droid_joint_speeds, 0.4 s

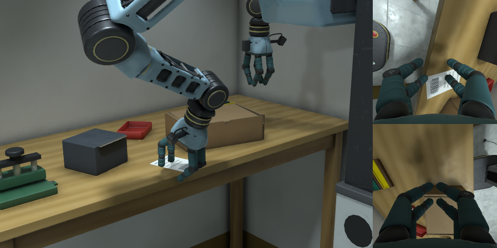R joints 50 41 -58 79 59 -86 -138, 533 -269 950, 3 -1 -100, -98 21 -3, 5, tips 19 -10 131, 19 11 131, -19 10 131, -19 -11 131. L joints 50 36 -108 105 17 -73 -66, 377 143 819, 41 14 -90, 85 29 43, 44, tips 18 30 131, 19 -29 131, -19 -22 130, -19 29 131. Torso joints 843. Base. Camera -599 816 1274, 78 -56 -28, -59 -81 -2

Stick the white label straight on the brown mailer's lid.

[0.01, -0.01, 0.00, -0.03, 0.00, 0.00, -0.01, 0.96, 0.000, 0.000, 0.000, 0.000, 0.000, 0.000, 0.000, 0.000, 0.000, 0.000, 0.000, 0.000, 0.02, -0.02, 0.03, -0.07, 0.08, 0.05, -0.06, 0.61, 0.000, 0.000, 0.000, 0.000, 0.000, 0.000, 0.000, -0.012, 0.002, 0.000, 0.000, 0.000, 0.000, 0.000, 0.000, 0.000]
